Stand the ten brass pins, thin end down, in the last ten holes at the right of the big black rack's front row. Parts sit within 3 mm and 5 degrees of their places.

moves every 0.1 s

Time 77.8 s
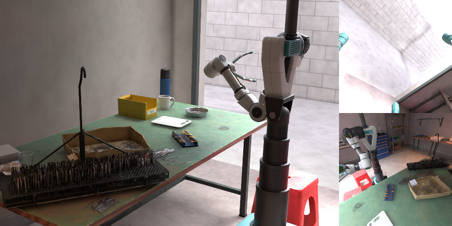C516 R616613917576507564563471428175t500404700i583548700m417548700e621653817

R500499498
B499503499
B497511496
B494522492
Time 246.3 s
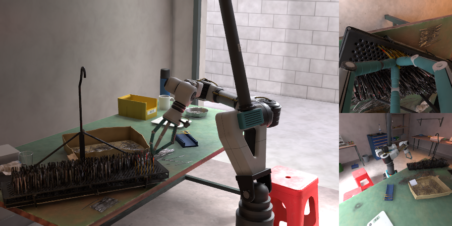C516 R486670708453584475420447473002t500495699i508504699m493503699e545624810

R500508499
R501512498500500501500
R501515498
R501516498
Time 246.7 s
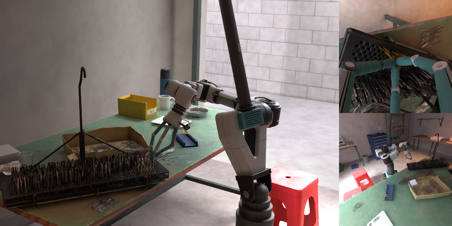C516 R486674708452584474420446473002t500495699i508504699m493503699e545626811

R501515499501500501500
R500513499
R500511499
R500509499
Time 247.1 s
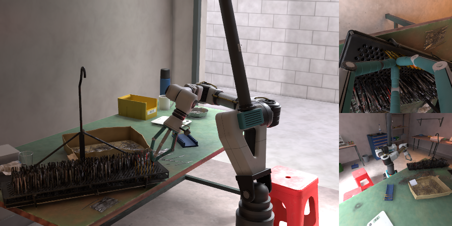C516 R486679708452584475420446473002t500495699i508504699m493503699e545628811

hold
R500503499
hold
hold
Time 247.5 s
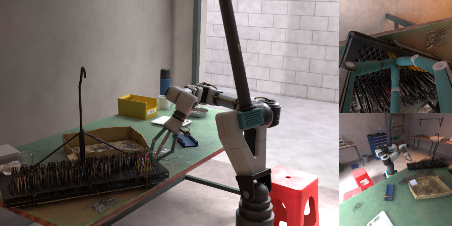C516 R486680709452584475421446473002t500495699i508504699m493504699e545629811

hold
Ri498499499
R500500498t500498500i499500499m501500499
Rt500493501i503502500m497502500
Rt500491501i505503501m494504501
hold
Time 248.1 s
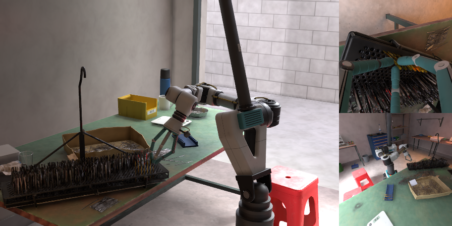C516 R486680708452584475420446472010t500488699i510506699m490506699e545629811

Ri503502500
Rt500499500
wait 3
R502497500t500502499i498499499m502498499
R504494501
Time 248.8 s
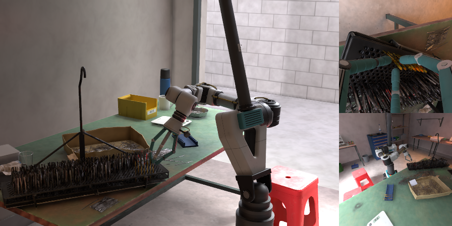C516 R486680708452584475420446472016t500485699i513507699m488507700e545629811

R509488504499502499500
R514483509498506498500m501500500
R521478517497513496500
R528476525496520494500
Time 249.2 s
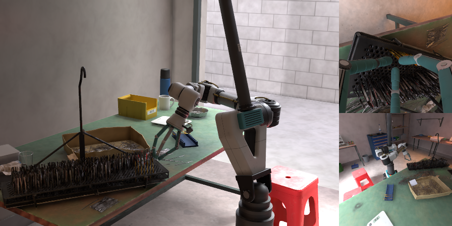C516 R490676712452584476418447478013t500487699i512506699m489506699e547626813

R532475535494528492500
R535476544493535491500
R534480553491542490500
R531483558491546490500
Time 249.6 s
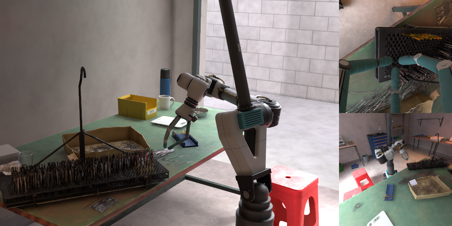C516 R501668726453587487412455514013t500487699i512506699m489506699e556620820

R528487563490548491500
R524490566490548493500
R522493568490549494500
R519495570490549496500
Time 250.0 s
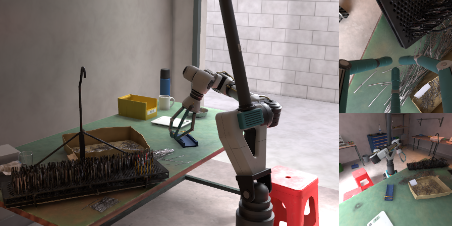C516 R510665749458591501430467563013t500487699i512506699m489506699e571617829

R517497571489549497500
R515499572488549499500
R514502573488548500500e563513520
R513503574487548501500e564514516
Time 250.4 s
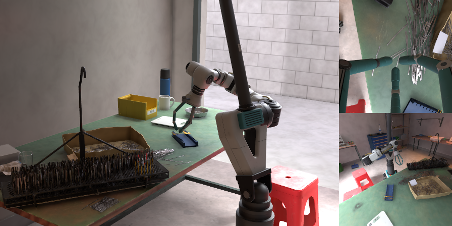C516 R515665774463592510475480595013t500487699i512506699m489506699e590620837

R512505575486548501500
R512506575485548502500
R511509576485548502500
R510510576484547503500
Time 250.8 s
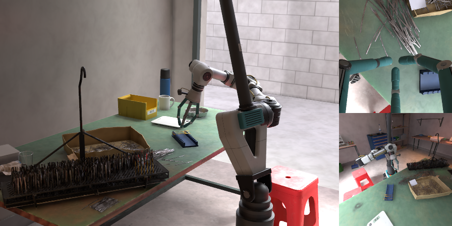C516 R519667800468594512529497596013t500487699i512506699m489506699e610626841

R509512576483547503500
R508514576483546503500
R508516575482546502500
R507519574481546501500
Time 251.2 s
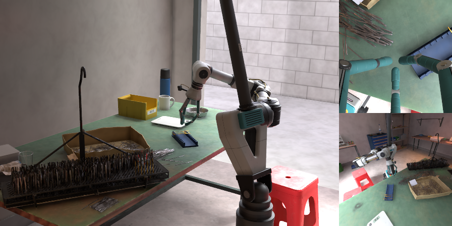C516 R522672825472596509573516566013t500487699i512506699m489506699e623632841

R507522573481546501500e517513498
R506526572481545500500e511512499
R506529568482542499500
R505531564483538499500
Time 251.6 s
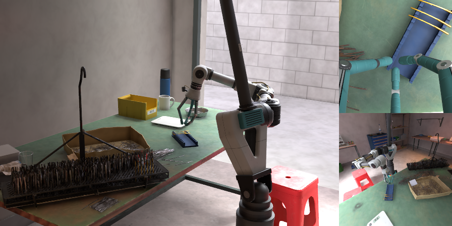C516 R524680849475597500595525517013t500487699i512506699m489506699e627636841

R504530554486532499500
R503528544489526499500
R502521531493518499500
R502516521496511499500
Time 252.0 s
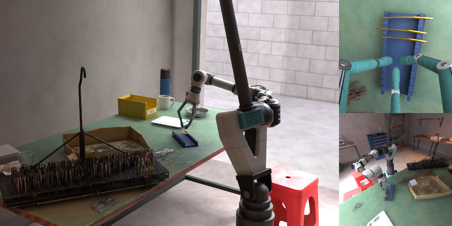C516 R525690865475597493596523482013t500487699i512506699m489506699e625640841

R501508511
hold
hold
R500499498500500500500
hold
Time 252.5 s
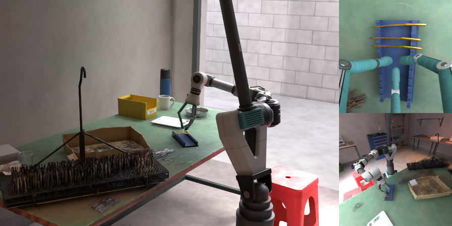C516 R525693868476597493595522477013t500487699i512506699m489506699e624641841

hold
R496500501501500497500
R492502503502500493500
R484507507504499487500
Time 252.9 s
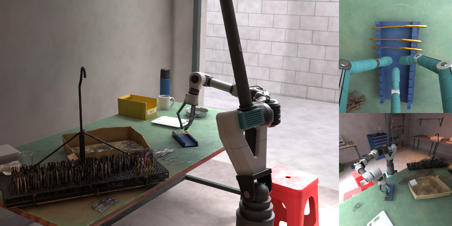C516 R524694869480598494596518477013t500487699i512506699m489506699e622640841

R481511510505499482500
R481513509505499483500
R485514507505499486500
R491514504504500491500
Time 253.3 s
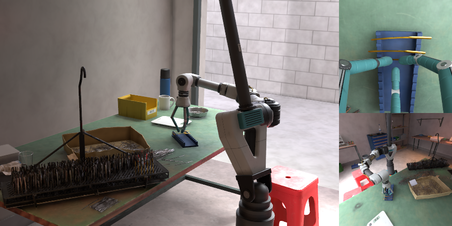C516 R519699872498600498598502479013t500487699i512506699m489506699e605638841

R496512502
R499509500
R500505499
R500502498
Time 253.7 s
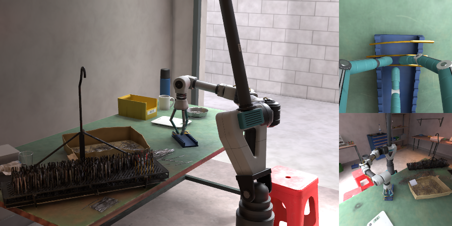C516 R519702873500600500598500479013t500487699i512506699m489506699e602638841

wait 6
R500498498
hold
hold
Rt500503501i497499501m503498501
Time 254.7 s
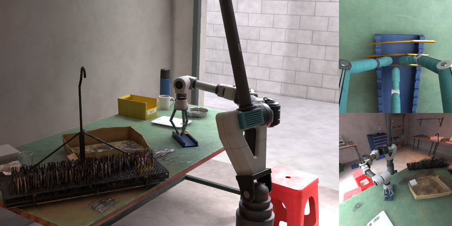C516 R519702873500600500598500479013t500487699i512506699m490506699e602638841

R500498499
Rt500504501i497498501m504498500
Rt500505500i496497500m505497500
Rt500506500i495497500m501499500
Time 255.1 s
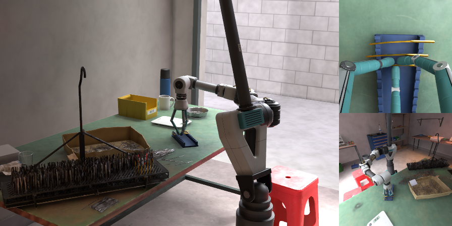C516 R519702873500600500598500479005t500492700i508504700m492505701e602638841

Rt500500499i495497499m501499499
Rt500502499i498499499m504498498
Rt500503499i498500499m506497498
R501498499
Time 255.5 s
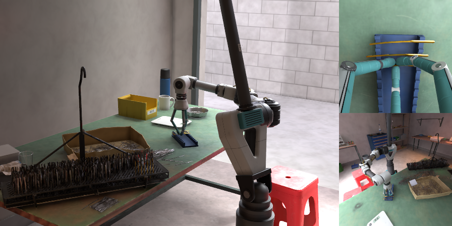C516 R519702873500600500598500479003t500493700i507503700m492505700e602638841

R503498499
R505498499500501500500m504496498
R508498499
R509498499
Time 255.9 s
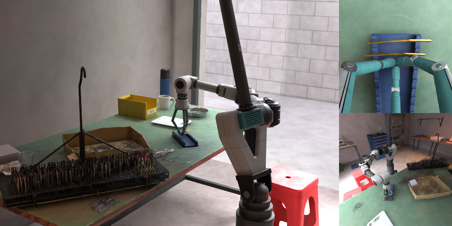C516 R520702873500600500598500478003t500493700i507503700m492505700e603638841

R509499499500501500500
R507499499t500501500i499500500m502498500
Rt500501500i500500501m501500500
Rt500499500i501501500m499501500
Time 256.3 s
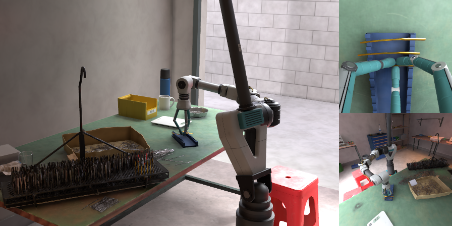C516 R523702873500600500597500477004t500493700i507504700m492505701e606639841

Rt500498500i502501500
Rt500497499i502501499m498501499
Rt500497500i503502500m497501500
Rt500496500m497501500
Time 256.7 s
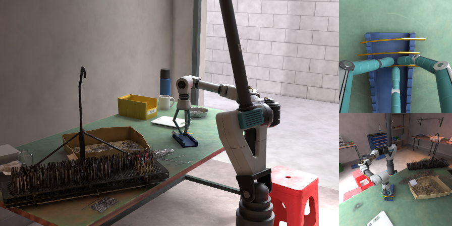C516 R523702873500600500597500477010t500490700i510505700m489506700e606639841

Rm499500500
Ri501501500
Rm501500499
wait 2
R500495499
R500491499500500501500
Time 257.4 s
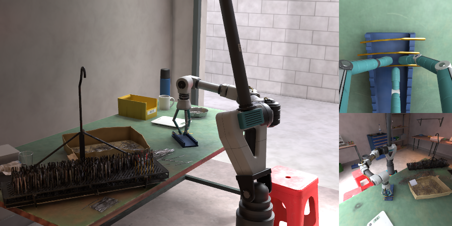C516 R523702873500600500597500477013t500487700i511506700m489507699e606639841

R502486499500499503500
R505484499500497506500
R509486500500493512500
R513490501500489518500
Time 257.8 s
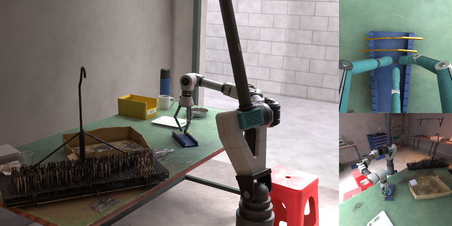C516 R524697873492600499598508482013t500487700i511506700m489507699e611638841

R517495502499486523500
R520498503499485526500
R520499503499484527500
R520499503499484528500
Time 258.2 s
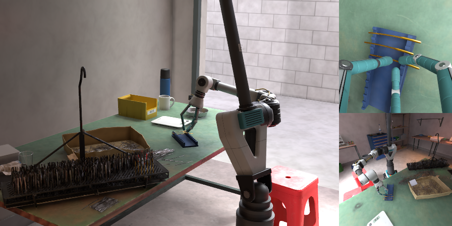C516 R528697874464593494593536499013t500487700i511506700m489507699e631644840

R520500503500484528500
R519501504500484528500
R518502504500485527500
R516503505499486525500
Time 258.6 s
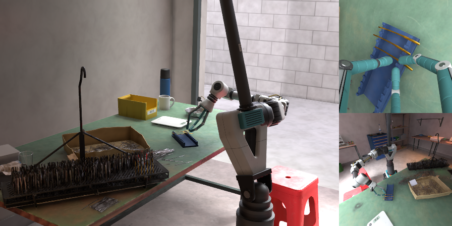C516 R532696875439578484577563514013t500487700i511506700m489507699e647650834

R513507504500489520500
R509510502500492514500
R505512500500496508500
R502511499
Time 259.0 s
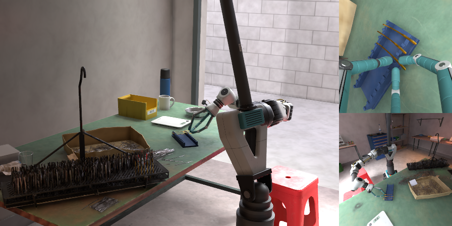C516 R535699876429567478565574519013t500487700i511506700m489507699e653655831

R501509499
R500505499
hold
hold
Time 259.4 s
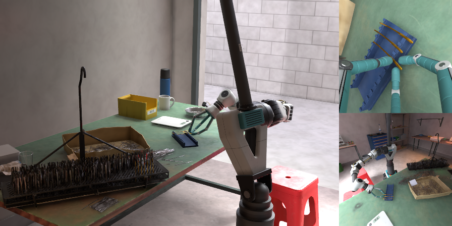C516 R535701876429567478564574519013t500487700i511506700m489507699e653656831

hold
R500500499500498500500
R500500499501497500500t500504500i497498500m502498500
R500500499t500506500i495497500m504497500
Rt500506500i495497500
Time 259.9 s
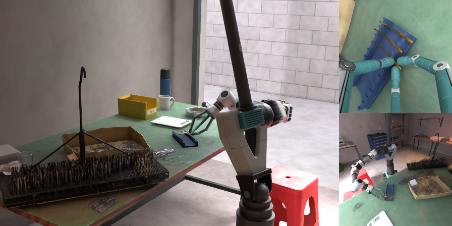C516 R535702876430567477564574521005t500492700i508504700m492505700e652657831

Rt500506500i494497500m504498500
Rt500502499i497499499m502499499
Rt500502499i496498498m503499499
R500497499t500501499
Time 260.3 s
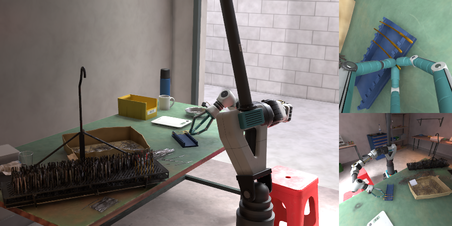C516 R535702876430567477564574522002t500494699i507503700m492504700e652657831

R499495499
R499491498
R499485498i497499499
R499480498
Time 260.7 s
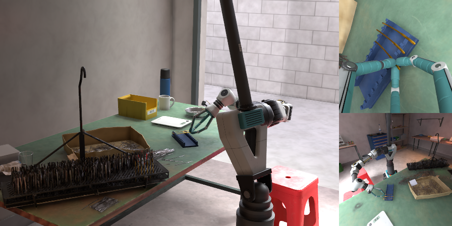C516 R535699876430567477564574522002t500495699i507503700m492504700e652656831

R499476498
R499475498
R499479498e496493503
R499483499e497494502
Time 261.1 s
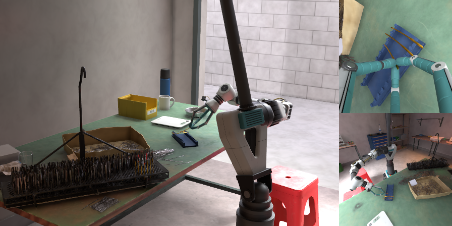C516 R534692876430567477564574522001t500495699i507503700m492504700e652654832

hold
hold
hold
hold
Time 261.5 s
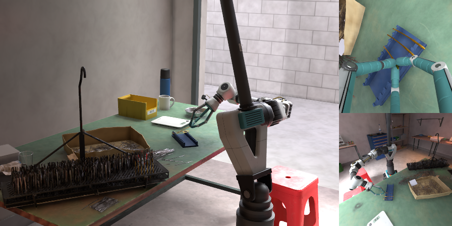C516 R534691876430567477564574521001t500495699i507503700m492504700e652653832

R499494494501499500500
R499488489503498500500
R497480480508495498500
R496472471514492497500
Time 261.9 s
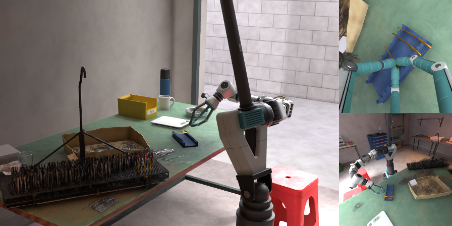C516 R534687872431569478563572527001t500495699i507503700m492504700e653651832

R493464458521488494500
R492459447527484493500
R490457438532479490500
R489460431535475489500
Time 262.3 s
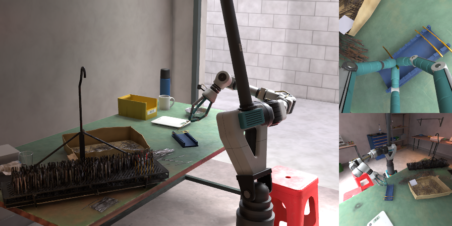C516 R532675856440579489560554559001t500495699i507503700m492504700e655645832

R487463426536471487500
R487467423535468486500
R486470421533466485500e453477518
R486474420531465485500
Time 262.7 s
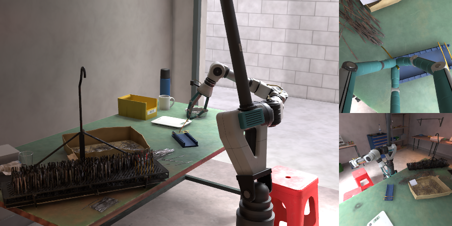C516 R529666832454589504537515591001t500495699i507503700m492504700e644638837

R485477419528463485500
R485480418525461485500
R485483417522459486500
R484484417519457487500e428463500
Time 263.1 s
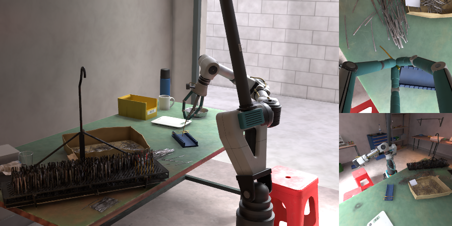C516 R524660805465593513494484598001t500495699i507503700m492504700e620629841

R484487417517456489500e433460494
R484489418514456490500e435462489
R484492418512455493500
R482494419510454495500
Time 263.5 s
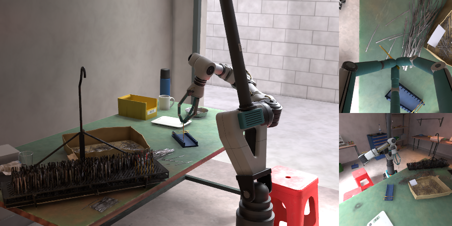C516 R520656778468594512445471578001t500495699i507503700m492504700e596615837

R481496420508452497500
R480498420507452500500
R479500421506452502500
R477503422505452505500
